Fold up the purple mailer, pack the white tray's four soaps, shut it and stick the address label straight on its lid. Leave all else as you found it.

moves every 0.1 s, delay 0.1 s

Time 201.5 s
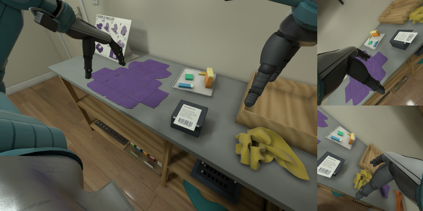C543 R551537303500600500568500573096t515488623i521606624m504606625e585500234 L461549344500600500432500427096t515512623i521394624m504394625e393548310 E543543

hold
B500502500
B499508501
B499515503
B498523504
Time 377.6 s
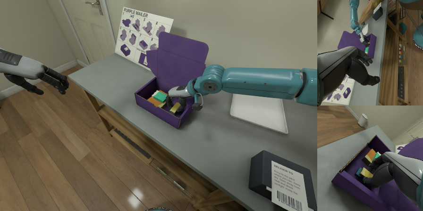C549 R520612344501600500420500560022t516530624i521567625m504568625e600545294 L419568324497597523401500486050t515485624i521421626m504420625e374556257 E500549

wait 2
Rt501505498i500497499m500498499
Rt500501500i500501500m500500501
Rt500499500m500501500
Rt500499500i500502500m500502500
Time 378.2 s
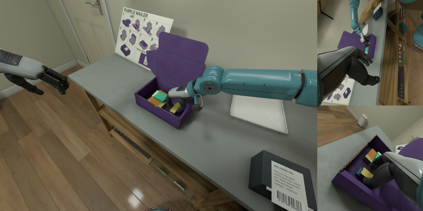C549 R520613344500600500420500560024t516529624i521567625m504568625e600545294 L419568324497597523401500486050t515485624i521421626m504420625e374556257 E500549

Rt500498500i500502500m500503499
Rt500497500i500503500m500503500
Rt500494500i500504500m500504500
Rm500502500
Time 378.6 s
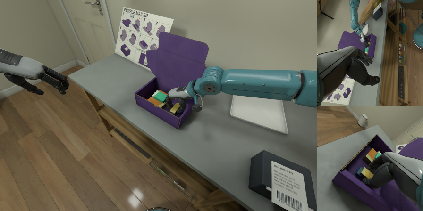C549 R520613344501600500420500560029t516527624i521570625m504571625e600546294 L419568324497597523401500486050t515485624i521421626m504420625e374556257 E500549

Rt500495500
hold
R500491500
R501474500
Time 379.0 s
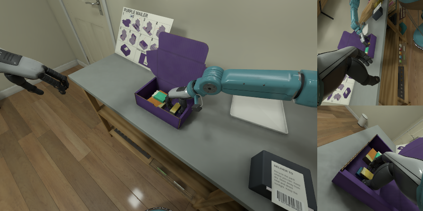C549 R520613344501600500420501560036t515521624i521573625m504573625e600546294 L419568324497597523401500486050t515485624i521421626m504420625e374556257 E500549

R501458499
R501448498e505473497
R501455488502498498500t500496500i500503500m500504500e508474494
R500472470507494495500e513480490
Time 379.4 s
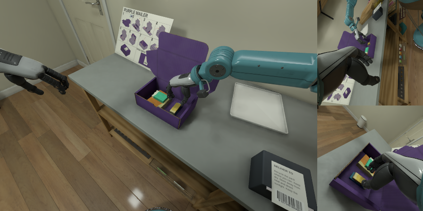C549 R521595343501600501420500560037t515521624i521573625m504573625e602538293 L419568324497597523401500486050t515485624i521421626m504420625e374556257 E500549

R499487455511491493500t500494500i500506500m500506500e514486489
R500491451513490492500e513487489
R500494462510492493500
R499496481505496496500
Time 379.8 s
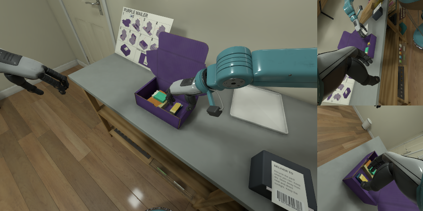C549 R521588326509598518413499549048t515515624i521578625m504579625e607531289 L419568324497597523401500486050t515485624i521421626m504420625e374556257 E500549

hold
hold
hold
R500500500
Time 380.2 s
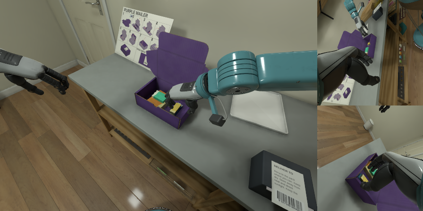C549 R521588324511597520412500548049t515515624i521579625m504579625e608530288 L419568324497597523401500486050t515485624i521421626m504420625e374556257 E500549

hold
R500501500
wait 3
R499497500e501505500 L500497500
R499490499e502511498 L500490499e503496502
R500482499e502511495 L500481499e506491503
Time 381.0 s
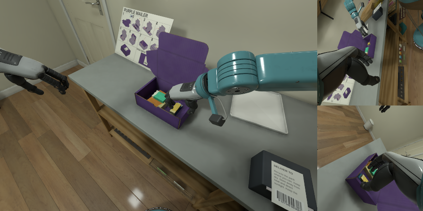C549 R521588324511597520412500547049t515515624i521579625m504579625e608531288 L419568324497597523401500486050t515485624i521421626m504420625e374556257 E500549

R501475499501500500500e500506494 L500475499e507485503
R500472500e499502494 L500472499e507482504
R500476500e497499494 L500475500e506482503
R500478501e496498494 L500478501e506482502
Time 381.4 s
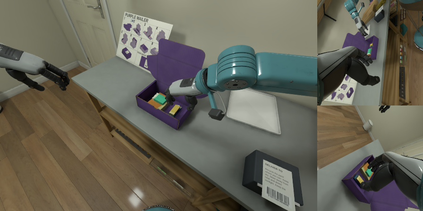C548 R521586327511597521412500547049t515515624i521579625m504579625e608542290 L419566327497597523401500486050t515485624i521421626m504420625e376559262 E500549

R500480500e496499494 L500480501e506482501
R500485500499500500500e495501494 L500484501e505484499
R500493501e495508495 Le504491499
R500499501e497509497
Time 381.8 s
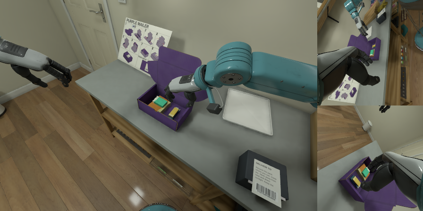C549 R521587331511597520412500547049t515515624i521579625m504579625e606551291 L419567331497597523401500486050t515485624i521421626m504420625e379561267 E500549

hold
hold
hold
hold
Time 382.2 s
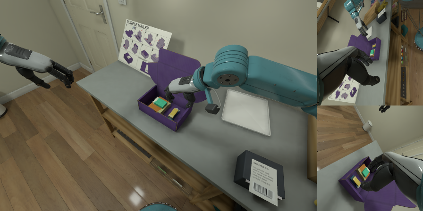C549 R521589332511597520412500547049t515515624i521579625m504579625e605555291 L419569332497597523401500486050t515485624i521421626m504420625e379562267 E500549

L500500500 B500501498
B501506490
B503513478
B505520465
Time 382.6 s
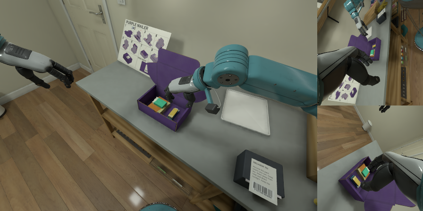C549 R521589332511597520412500547049t515515624i521579625m504579625e605555291 L419569332497597523401500486050t515485624i521421626m504420625e379562267 E500549

B506526453
B508532443
B509536435
B510539430
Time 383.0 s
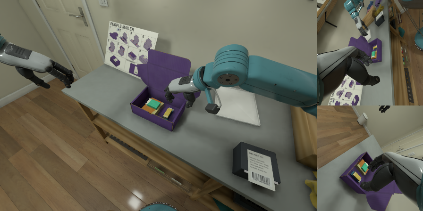C548 R521589332511597520412500547049t515515624i521579625m504579625e605555291 L419569332497597523401500486050t515485624i521421626m504420625e379562267 E500549

B511541426
B511542425
B511540427
B510538431
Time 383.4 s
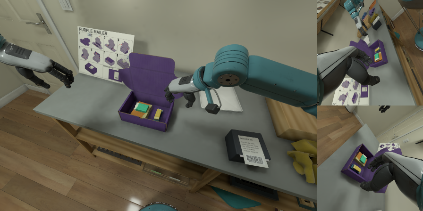C549 R521589332511597520412500547049t515515624i521579625m504579625e605555291 L419569332497597523401500486050t515485624i521421626m504420625e379562267 E500549

B509535438
B508530446
B506524456
B504518467
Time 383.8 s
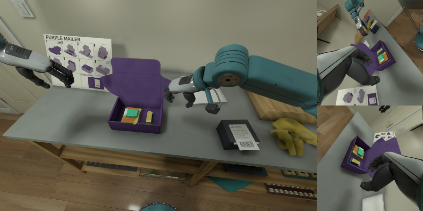C549 R521589332511597520412500547049t515515624i521579625m504579625e605555291 L419569332497597523401500486050t515485624i521421626m504420625e380562267 E500549

B503511480
hold
hold
hold
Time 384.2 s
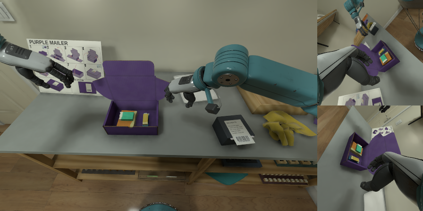C549 R521589332511597520412500547049t515515624i521579625m504579625e605555291 L419569332497597523401500486050t515485624i521421626m504420625e380562267 E500549

hold
hold
hold
hold
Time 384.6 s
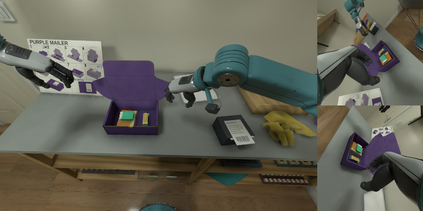C549 R521589332511597520412500547049t515515624i521579625m504579625e605555291 L419569332497597523401500486050t515485624i521421626m504420625e379562267 E500549

R500496504503493500500
R501492509505485500500
R502489512506482500500
R502489512507482500500 L500500501501501500500
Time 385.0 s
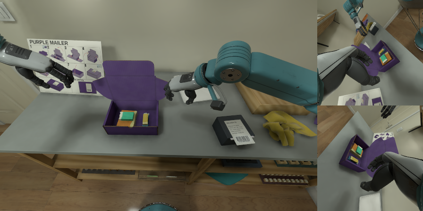C549 R521587334508596526406499535049t515515624i521579625m504579625e606554291 L419569332497597523401500486050t515485624i521421626m504420625e379562267 E500549

R501490511507482500500 L501503508504507500500
R501490511507482499500 L501506515508513499500
R501490512506482499500 L501508518509516499500
R501490512506482500500 L501508518510517499500
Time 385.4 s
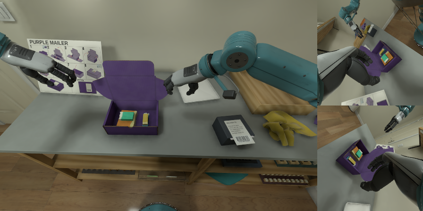C549 R521582339501593536400497509049t515515624i521579625m504579625e607553290 L420570337501595530400501498050t515485624i521421626m504420625e381563269 E500549

R501490512507482500500 L501508519510517499500
R502490512507482500500 L501508519510517499500
R502490512507482499500 L503508520510517499500
R500491513506482499500 L506508520509517499500
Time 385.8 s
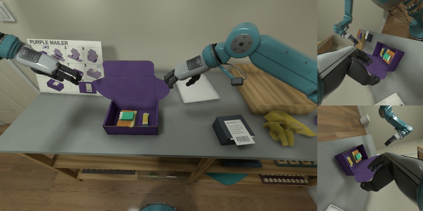C549 R521578345490589544402497483049t515515624i521579625m504579625e606552291 L421573345512590542403502524050t515485624i521421626m504420625e385565274 E500549

R490495517505482500500 L515507521506518499500
R479500521504482500500 L524507523503519500500
R470505526502482499500 L530507526502519500500
R466508527501482499500 L530508525501518501500
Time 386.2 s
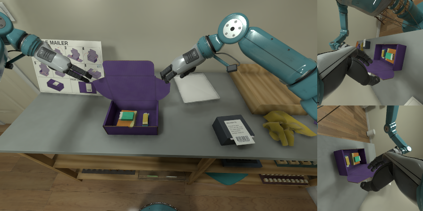C549 R515576352478587545409500458049t515515624i521579625m504579625e598552296 L429576354525587543413501549050t515485624i521421626m504420625e394564284 E500549

R471516521501488500500 L525514519501513501500
R480525514e475506507 L517523512501507500500
R490534507501502500500e492512500 L509533506501500500500
R496536502501505500500 L504537502500496500500
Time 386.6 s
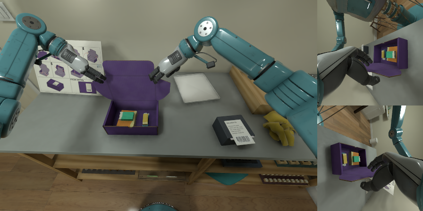C549 R504584360472586542416500445049t515515624i521579625m504579625e581553303 L438584361532586540422500562050t515485624i521421626m504420625e406560294 E500549

R500525500 L501525500
R501509500500502500500
R500500500
hold
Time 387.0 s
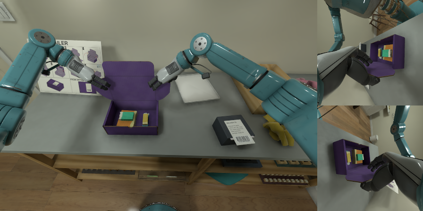C549 R504592361474586544414500449049t515515624i521579625m504579625e581558302 L439592362530586541420500560050t515486624i521421626m504420625e406565292 E500549

hold
L500501500
hold
L499501499
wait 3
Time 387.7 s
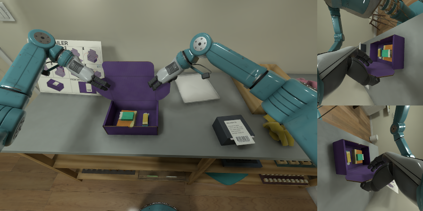C549 R504592360474586544414500449049t515515624i521579625m504579625e581558302 L438593361530586541420500560050t515485624i521421626m504420625e406565292 E500549

R499500501499508500500 L502500501499492500500
R498500501498516500500 L503500501498484500500
R497500499498519500500 L504500500499481500500
R497500498499519500500t500501500 L504500499499481500500
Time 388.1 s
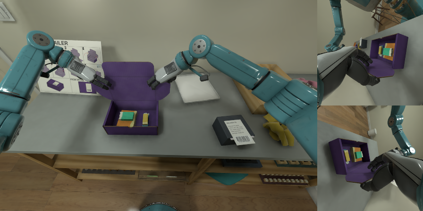C549 R504592361481587545407500462049t515515624i521579625m504579625e583558301 L439593362524587543412501547051t515486624i521421626m504420625e404568290 E500549

R496500497500520500500i500499500m500499500 L504500497499481500500
R496500495500520500500i500497500m500498500 L504500495500481500500t501500500
R497500495500520500500t500503500i500498500m500500501 L503500494500481500500t501495500i500503500m500502500
R497500495500519500500t501508500i500496500m500499500 L503500494500481500500t501490499i500506499m500503499
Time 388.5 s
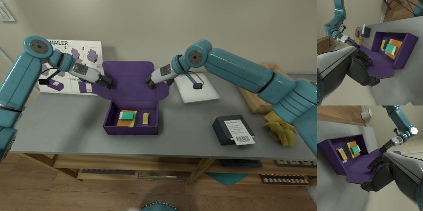C549 R503592359495587548401500489048t514515624i521577625m505579625e586557300 L440593360510588547402500521052t514487624i521421626m504420625e399574283 E500549

R497500495500517500500t502512499i500494499m499497499 L503500495500481500500t501487499i500508499m500504499
R497500495500515500500t502511499e498496501 L504500495500482500500e490505487
R496500495500510500500t502511499i500494500m499495500 L504500495500485500500t502490499i500505500m500505500
R495499494t501509499i500496500m500495500 L504500495500489500500t501491499i500504500m500505500
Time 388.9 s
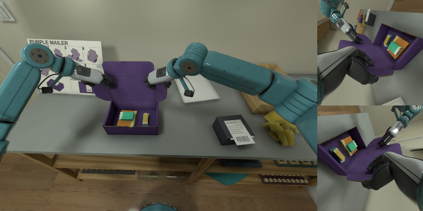C549 R502593357506587549401500512036t515523623i521572624m504576624e587556300 L441593358497588548400500495038t514478624i521428625m505424624e395577277 E500549

R495500493499501500500t501508499i500496500 L504500495500493500500t501492499i500504500m500505500
R495500493t501508499i500496499m500495500 L504500494t501492499i500504499m500504500
R494500494t501508499i500496500 L505500494t501492499i500504499m500504500
R493500495t501505499i500498500 L505500494t501495500i500502500
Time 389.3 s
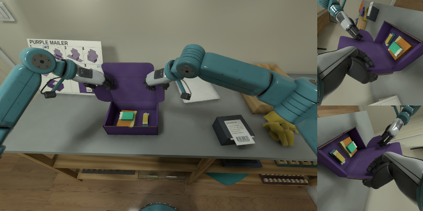C549 R501593355507587548401500515027t515527623i521566624m504571624e586556301 L442593356493588548401500486028t515474623i521433624m505429625e394578275 E500549

R493499495t501507499i500498500m500498500 L505500495t501494499i500502500m500502500
R493499496t500504499i500501500m500499500 L505499496t501497499i500500501
R493499497t501506499i500499500 L506499496t501494499i500501500
R493500498t500503499i500501500m500501500 L506500497t501497499i500499500
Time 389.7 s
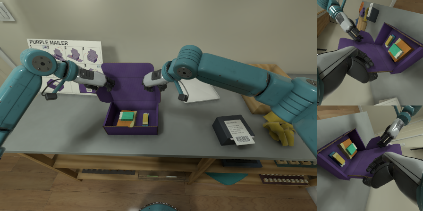C549 R498592353507587548401500515023t515528624i521565624m504569625e585556301 L444593354493588548401500486025t515473624i521435625m505432625e393579274 E500549

R493500498t501506499i500499500m500499500 L506500498t501494499i500501500
R494500498 L506500498t501497499i500499500
R496499499t501509498i500496499m500497499 L506500499t501494499i500501500
R498499499500500500500t500506499i500498500m500498500 L505500499t501497499i500499500
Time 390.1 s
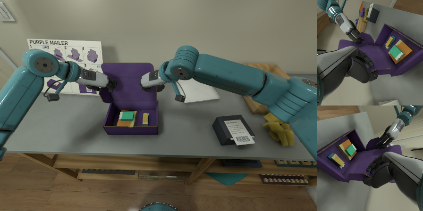C549 R496593353507587548401500515021t516530623i521564624m504568624e583556302 L446593353493588548401500486024t515472624i521435624m505432625e394579274 E500549

R499499499500501500500t500507499i500497500m500498500 L503499499500500500500t501494499i500501500
R500500499500501500500t500507498m500498500 L500500499500499500500m500501500
Rt500508498i500497499m500497500 Lt501491498i500505499m500504499
Rt501508498i500497499m500497500
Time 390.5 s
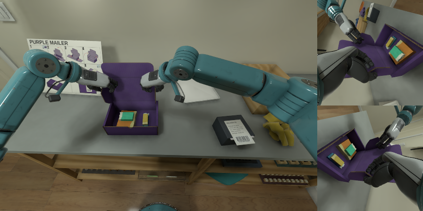C549 R496593353508587548401500516015t516533623i521561624m504565624e583556302 L446593353493588548401500485022t515471623i521436624m505432624e394579274 E500549

Ri500497499 L500500500500500500500t501492498i500504499
Rt500504499i500499500 Lt501496499i500501500m500501500
Rt500505499i500499500m500499500 L501499500t501494499i500501500m500501500
hold
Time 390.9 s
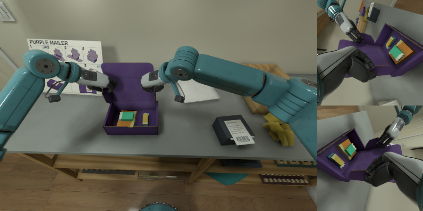C549 R497593353508587548401500516010t516536623i521558623m504563624e583556302 L446593353492587548401500485015t515467623i521440624m505436624e394579274 E500549

Rt500506499i500498500m500498500 Lt501493499i500502500m500502501
Rt501506498i500498500m500498500 Lt501493498i500502499m500503500
Rt501506498i499497500m500498500 Li500503500
Rt501507498m500498500 Lt500493499m500503500
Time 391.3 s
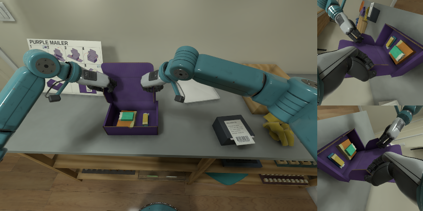C549 R496593353508587548401500516006t516538623i521557623m504561624e583556302 L446593353492588548401500485010t516465623i521442623m505438624e394579274 E500549

Lt500494499
Ri500498500m500498500 Li500502500
Lt501493498i500503499m500502499
Rt500506498m500498499 Lm500502499
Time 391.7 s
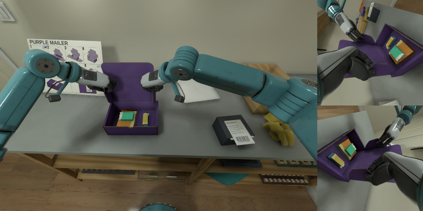C549 R496593353508587548401500516002t516540622i520555624m504559624e583556302 L446593353492588548401500485006t516463623i521444624m505440624e394579274 E500549

Ri500498499 Lm500502500
Rt500507498
Ri500498499m500499500 Li500501500m500501500
R500503494504500500500 L500503495505500500500t500494498
R500508484512500500500 L500508484512500499500i500502500m500501500
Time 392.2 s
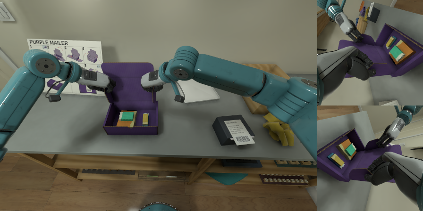C549 R496593353508587548401500516001t516540623i521555624m504557623e583556302 L446593353492588548401500485003t516461623i521446623m505442624e394579274 E500549

R500514476518500500500t501506498i500497499 L500514476518501499500
R500518474520500501500 L500518475520501499500
R499521476520500501500 L500520477520501499500t502494499m500501500
R499523478520499501500 L500522479520501499500i499503499
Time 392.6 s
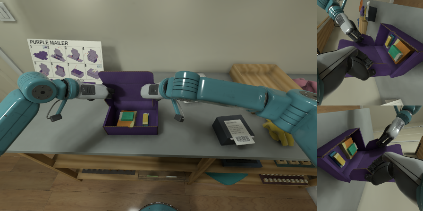C548 R497597346508575566401496516000t515541623i521555624m504557624e588564298 L446597346494575566401504485001t515461622i521446623m505443624e387585258 E500549

R500525480520499501500 L500525481520501499500
R500527482520499500500 L499527482520500499500t502493498i499504499m500501500
R500522486516500500500 L499522487516500500500i500504499
R499512493 Lm500501500
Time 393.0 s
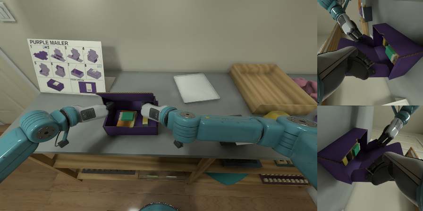C548 R496605338506553585401490513000t515541622i521555624m504557624e590579290 L446605338495553585401510488000t515460623i520446624m505444624e385590238 E500549

R499504498 L500504499t502493498i500505499m500501500
Rt502506498
L500501500500500500500t502492498m500501500
Li500505498m500502500
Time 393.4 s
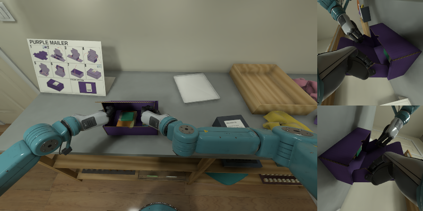C549 R496607336506547588401489513000t516541623i521555624m504557624e590583287 L446608336495547588401511489000t515461623i521447624m505445624e385591233 E500549

Lt502491497
Rt502509497i500495498m500498500 Li500506498
Rt503518492i499489495m500495498 L500501501t503490497
Rt503521491i499487495
Rt502514495i500492497m500498499
Rt502508497i500495498m500499500
Rt501503499i500498499
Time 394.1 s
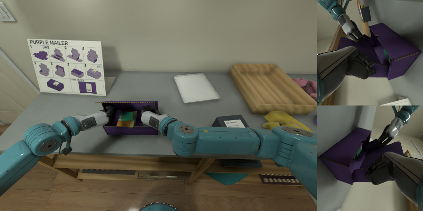C549 R496607336506547588401489512000t516542623i521555624m504555623e590583287 L446607336496547588401511489000t515460624i521447625m505446624e385591233 E500549

Rt500499500i499500500m500501500
Rt500499500i500501500
R500501500m500502500
Rm500501500
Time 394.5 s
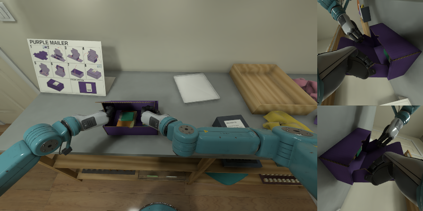C549 R496608336506547588401489512002t515539623i520555624m504556624e590583287 L446608336496547588401511489000t515460624i521447625m505446625e385591233 E500549

R500499498t501500499i500502500m500502500
R500491485i500501500e501498501
R499483473499500501500e500498502
R495482475494502504500m500501500
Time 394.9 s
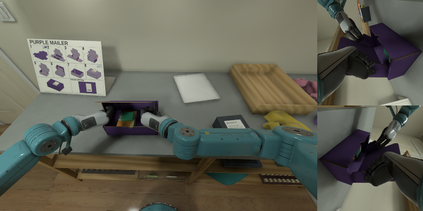C549 R496605332506547588401489512006t516537623i520557624m504558624e590583287 L446607336496547588401511489000t515460624i521447625m505446625e385591233 E500549

R492487484488504507500t500500499i500501500m500502500
R490489491485504509500t499496501i500503501m500503501
R490491492485504509500t499494502i501505501m500504501 Li499507497
R490491493485505509500t499494502i501505501m500503501
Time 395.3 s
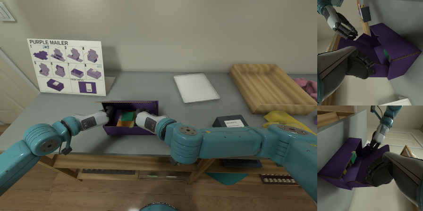C549 R493600325504562578404482519008t516536623i520558624m504560624e587583288 L446607336496547588401511489000t515460624i521447625m505446625e385591233 E500549

R490491493484505510500t500495501m500502501
R491491493484505510500i500502501
R491491493484505510500m500501500
R490491493484505510500i500501500m500501500
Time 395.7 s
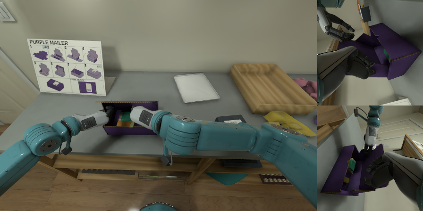C549 R489597321499578562409474531018t515531624i521563625m504563625e582584289 L446607336495547588401511489000t515460624i521447624m505446625e385591233 E500549

R490492494484504509500t500499500i500501500
R491492494485504509500e491500502
R491492494485505510500i500501500m500501500e491501501
R491492494484505510500
